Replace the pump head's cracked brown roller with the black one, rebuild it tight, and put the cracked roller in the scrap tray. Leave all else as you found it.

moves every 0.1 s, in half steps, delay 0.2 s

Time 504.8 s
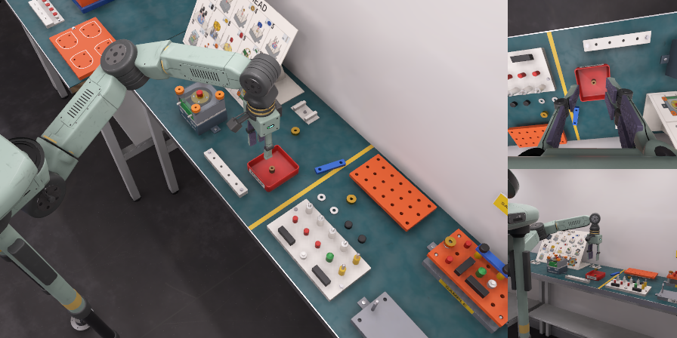C556 R498747434501600500452500588044e417710469

R495488495
hold
hold
hold
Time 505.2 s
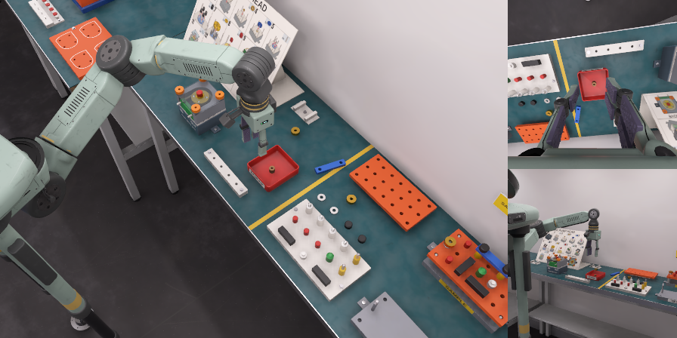C556 R495741432500600500452500588044e416707468

hold
hold
hold
hold
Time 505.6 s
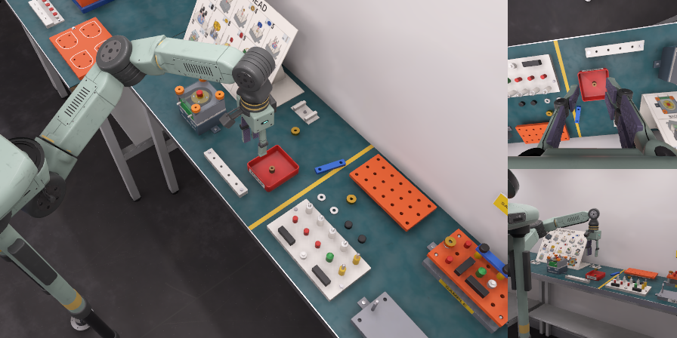C556 R495741432500600500452500588044e416707468

hold
hold
hold
hold
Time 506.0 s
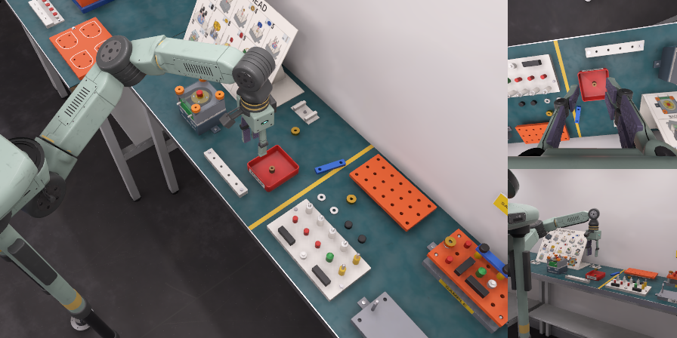C556 R495741432500600500452500588044e416707468

done
